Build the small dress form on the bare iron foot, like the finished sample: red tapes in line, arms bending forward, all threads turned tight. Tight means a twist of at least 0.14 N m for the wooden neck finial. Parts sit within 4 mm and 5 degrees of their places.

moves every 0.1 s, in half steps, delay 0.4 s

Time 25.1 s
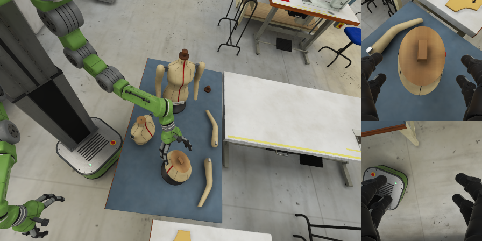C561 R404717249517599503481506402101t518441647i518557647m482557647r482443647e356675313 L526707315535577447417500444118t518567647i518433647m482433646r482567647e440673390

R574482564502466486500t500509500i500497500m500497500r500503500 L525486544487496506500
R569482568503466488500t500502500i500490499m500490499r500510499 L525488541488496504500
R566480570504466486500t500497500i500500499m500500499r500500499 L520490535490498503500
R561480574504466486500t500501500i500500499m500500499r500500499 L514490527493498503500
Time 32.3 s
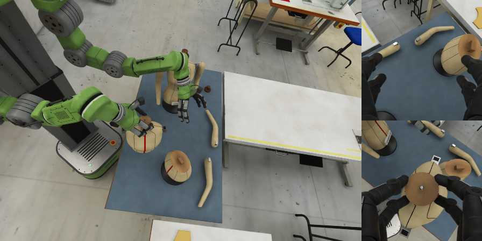C561 R488658328549584524551495414035t519475645i518526645m482527645r482472645e393647325 L543682359543576450432490427118t518567647i518433647m482433646r482567647e446664405

R533472481501536494500e531484506
R536476481501536494500e532486508
R538478480502536496500e533482507
R539482482501534494500e536480507
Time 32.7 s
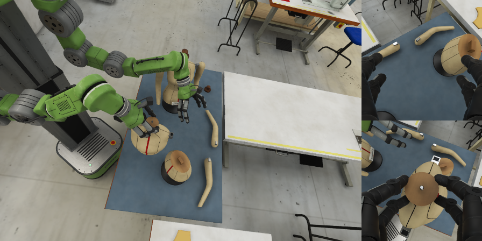C561 R495650323554583511526496404035t519475645i518526645m482527645r482472645e398641326 L543682359543576450432490427118t518567647i518433647m482433646r482567647e446664405

R542490482501534494500e535482508
R545496479501536494500e533478509 Le502500499
R549502478499536493500
R553510480499534493500
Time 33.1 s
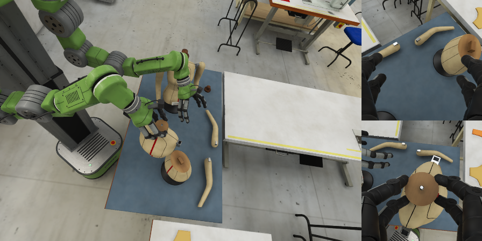C561 R504645318557582496499497400035t519475645i518526645m482527645r482472645e405637328 L543682359543576450432490427118t518567647i518433647m482433646r482567647e446664405

R555518479499534493500
R553524480498532491500
R545524482498526491500
R531518488499518493500
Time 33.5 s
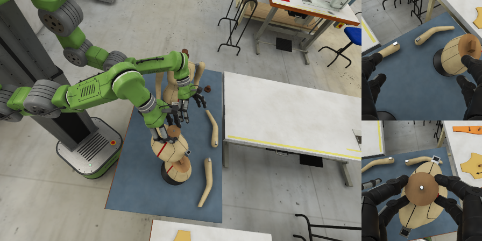C561 R516645313556581482472498404035t519475645i518526645m482527645r482472645e412632330 L543682359543576450432490427118t518567647i518433647m482433646r482567647e446664405

R512508493499510496500
R499500498
hold
hold
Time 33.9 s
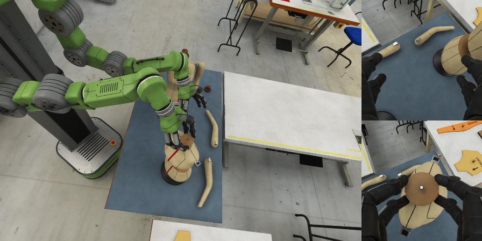C561 R528651308554578468450499414035t519475645i518526645m482527645r482472645e420626331 L543682359543576450432490427118t518567647i518433647m482433646r482567647e446664405

hold
hold
R493496498 L497498500
hold
